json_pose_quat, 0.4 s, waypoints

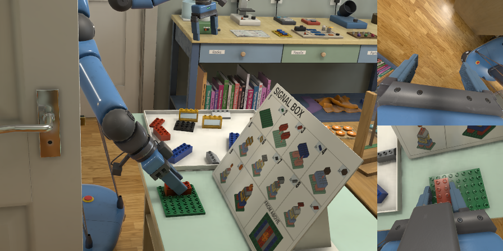R 460 -545 30, 65 17 -74, 25 -97 0, 42. L 521 342 197, 14 0 -99, -68 -73 -10, 94. Base. Camera 470 -1627 673, 0 91 -41, 100 3 7
{"right": {"position": [0.460, -0.545, 0.030], "rotation": [0.046, -0.925, -0.117, -0.357], "gripper": 0.042}, "left": {"position": [0.521, 0.342, 0.197], "rotation": [0.027, -0.926, 0.370, -0.066], "gripper": 0.094}, "base": [0.000, 0.000, 0.000]}

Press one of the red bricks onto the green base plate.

{"right": {"position": [0.461, -0.544, 0.041], "rotation": [0.047, -0.926, -0.116, -0.357], "gripper": 0.041}}
